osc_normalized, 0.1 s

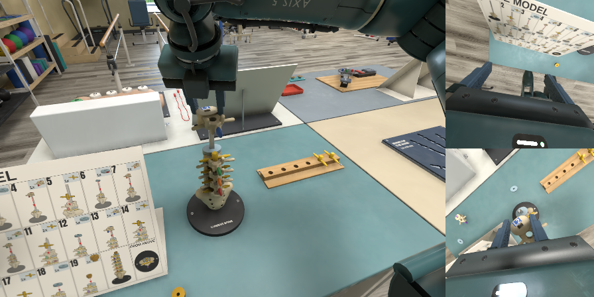R 467 -112 341, 39 -18 -90, -42 -91 0, 40. L 361 299 380, 0 0 -100, 0 -100 0, 110. Base. Head -18 38. Camera 111 -27 526, 75 -24 -62, -31 -95 0

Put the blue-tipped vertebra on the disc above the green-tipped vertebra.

[0.042, -0.017, -0.009, -0.001, 0.000, -0.043, 0.45, 0.000, 0.000, 0.000, 0.000, 0.000, 0.000, -1.00, 0.000, 0.000, 0.000, 0.000, 0.000]
